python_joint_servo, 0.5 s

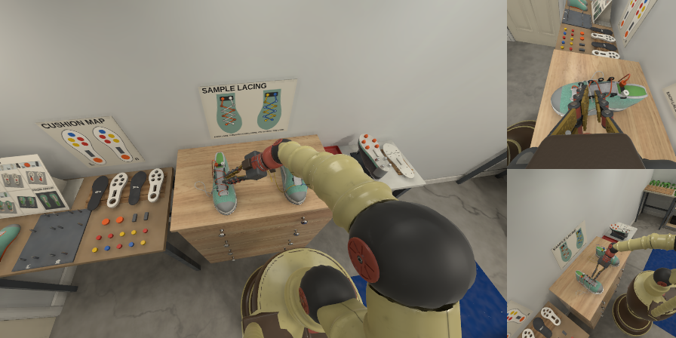R joints -3 -39 78 89 60 52 -132, 465 219 1084, 19 69 -70, 97 -1 26, 12. Torso joints 252. Camera 42 188 1733, 57 -9 -82, -16 -99 1
arm.servo_j([-0.054, -0.673, 1.361, 1.560, 1.044, 0.913, -2.298])
arm.gripper.move(0.012)
torso.move(0.252)

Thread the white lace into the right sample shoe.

arm.servo_j([0.016, -0.586, 1.408, 1.471, 1.097, 1.060, -2.426])
